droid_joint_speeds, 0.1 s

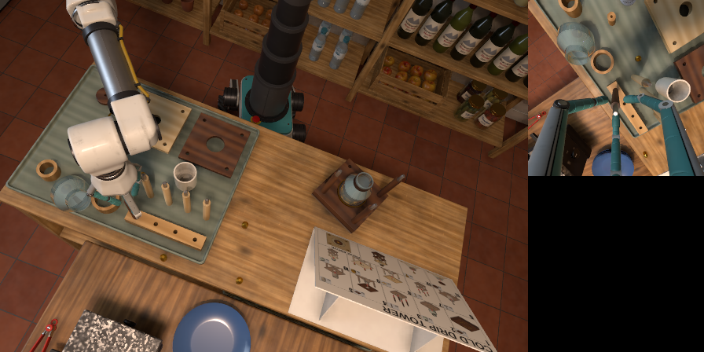R joints 76 48 -84 72 82 -83 -72, 658 -421 154, -1 0 -100, -11 99 0, 34, tips 0 -23 199, 20 11 200, -20 12 200. Torso joints 453. Base. Camera 952 -238 1037, -39 14 -91, 1 99 15

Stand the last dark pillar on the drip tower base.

[0.00, 0.00, 0.00, 0.00, 0.00, 0.00, 0.00, 0.81, 0.000, 0.000, 0.000, 0.000, 0.000, 0.000, 0.000, 0.000, 0.000, 0.000, 0.000, 0.000, 0.00]
